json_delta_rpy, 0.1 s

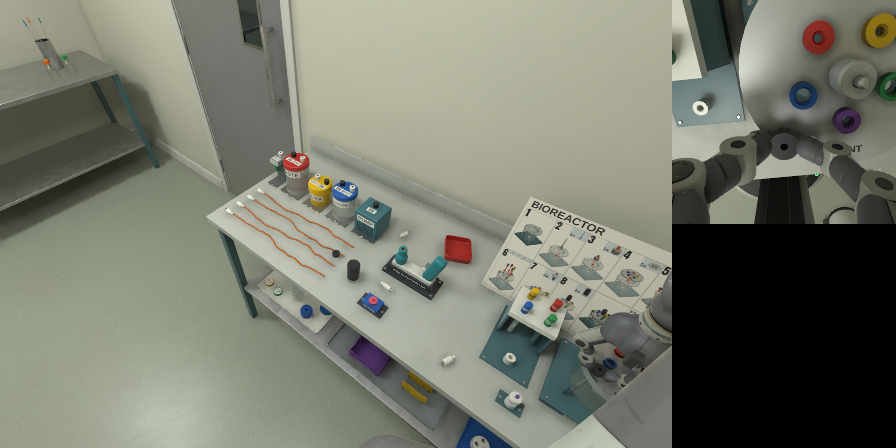R 429 -278 173, 0 -2 -100, -52 -85 2, 19, tips 0 -22 175, 30 124 158, 0 20 177, -30 126 156. Base. Camera 17 179 878, 67 20 -71, 28 -96 0

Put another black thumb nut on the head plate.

{"arm": {"rotation": {"roll": 0.1, "pitch": 0.0, "yaw": -11.9}, "grip": 0.02}}
